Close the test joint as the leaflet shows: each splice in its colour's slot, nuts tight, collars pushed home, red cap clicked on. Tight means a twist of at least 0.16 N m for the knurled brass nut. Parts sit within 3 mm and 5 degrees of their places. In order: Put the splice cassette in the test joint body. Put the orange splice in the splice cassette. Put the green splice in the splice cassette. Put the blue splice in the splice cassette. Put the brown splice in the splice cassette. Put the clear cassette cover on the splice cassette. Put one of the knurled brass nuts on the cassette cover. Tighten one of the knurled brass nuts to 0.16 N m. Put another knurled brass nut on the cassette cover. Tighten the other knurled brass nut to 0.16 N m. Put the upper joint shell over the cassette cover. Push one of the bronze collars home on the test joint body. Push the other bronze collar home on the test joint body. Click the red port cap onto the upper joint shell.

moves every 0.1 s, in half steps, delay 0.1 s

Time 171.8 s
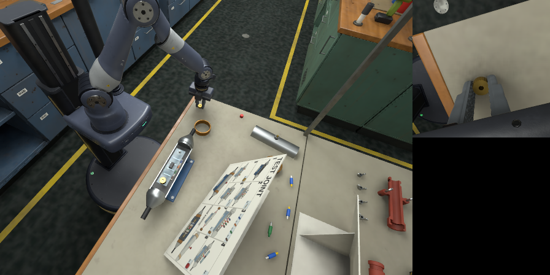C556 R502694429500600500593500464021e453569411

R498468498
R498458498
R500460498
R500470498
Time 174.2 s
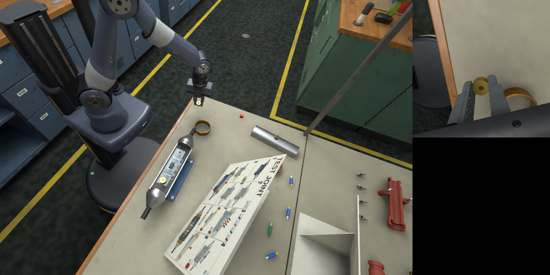C556 R499677415501600500599499487021e438559401

R476460417497462497500
R477462413497462497500
R476464409497462497500
R473464408497462497500
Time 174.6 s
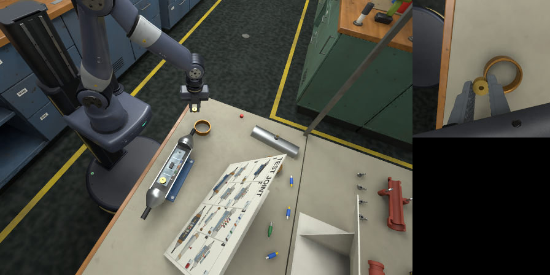C556 R494669397504600500599496516021e427554394

R473468404495464497500
R473472397493462497500
R470480394494462499500
R468490394494464501500
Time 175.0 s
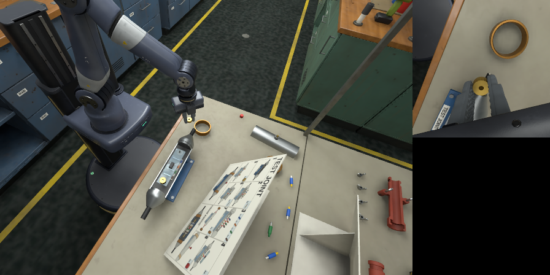C556 R489662375507600499590495543021e419552389

R469504398497466505500
R473516404500466508500
R477522425500470510500
R485522450500472508500
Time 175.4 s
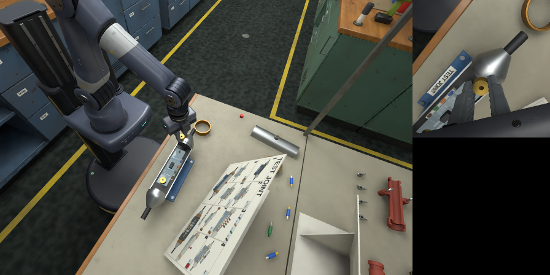C556 R483664354503600500576498565021e422554383

R492514475499446504500
R496504491500418502500
R498500498500404500500
R500500500500400500500
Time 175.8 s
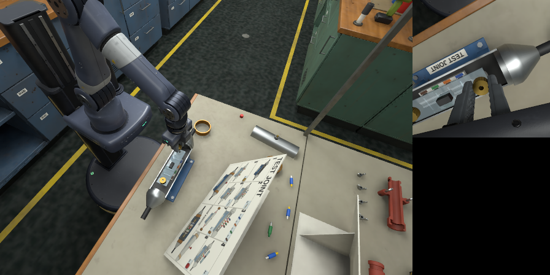C556 R481666350500600500538500592021e424554381

R500498502500400500500
R500498500500400500500
R498500500500402500500
R498500500500400500500
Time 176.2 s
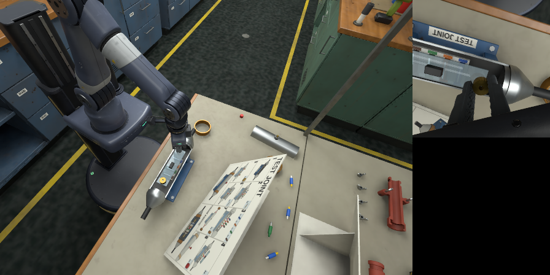C556 R482666350500600500465500594021e424554381

R500500500500400500500
R500498498500400500500
R498498498500400500500
R498498500500402500500
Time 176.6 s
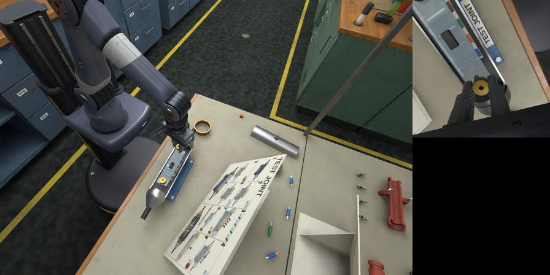C556 R482666350500600500410500544021e424555381

R498500500500400500500
R500500500500400500500
R500500500500400500500
R500498500500408500500
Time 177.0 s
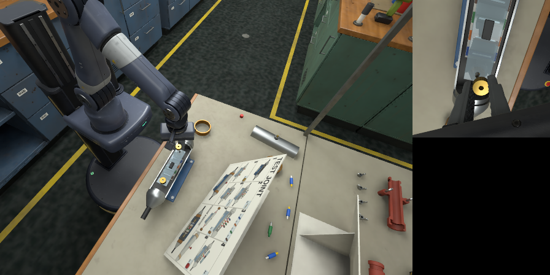C556 R482667350500600500404500471021e424555381

R498498498500442500500
hold
hold
hold
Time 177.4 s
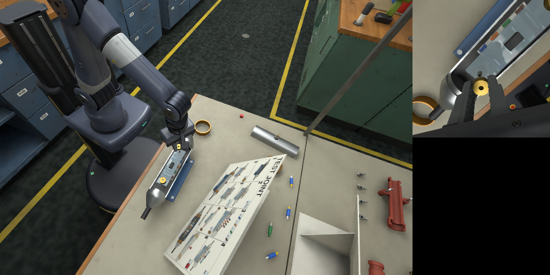C556 R482666350500600500420500440021e424555381

hold
hold
hold
hold
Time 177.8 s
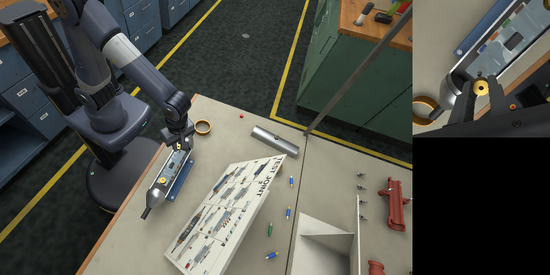C556 R482666350500600500420500440021e424554381

hold
R503506495502498498500
R506512490
R505512493
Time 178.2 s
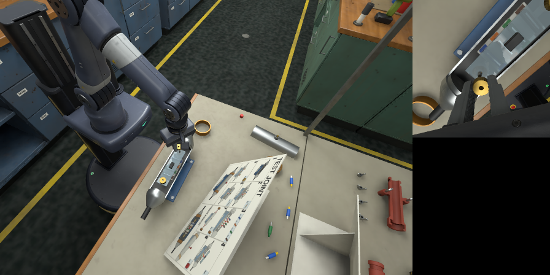C556 R482667349501600500421501439021e425555380

R501510496
R500508498
R500508500
R498508500
